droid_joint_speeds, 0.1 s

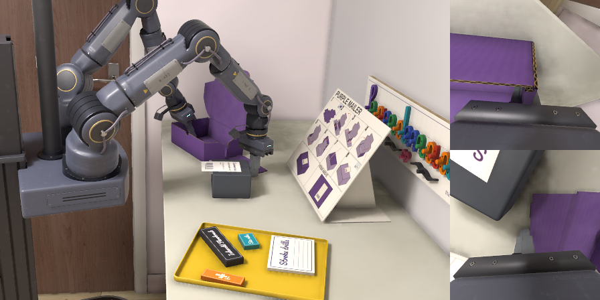R joints -13 58 -10 78 -16 48 -1, 564 -134 862, 1 0 -100, -32 95 -1, 0. L joints -26 46 -41 119 -32 -7 41, 487 252 870, 44 9 -89, -19 98 0, 9. Torso joints 550. Base. Camera -140 -1544 1518, 37 86 -35, 93 -38 4

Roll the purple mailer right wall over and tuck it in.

[-0.17, -0.34, -0.16, 0.68, -0.16, -0.99, 0.23, 1.00, 0.00, 0.00, 0.00, 0.00, 0.00, 0.00, 0.00, 0.94, -0.001, 0.000, 0.000, 0.00]
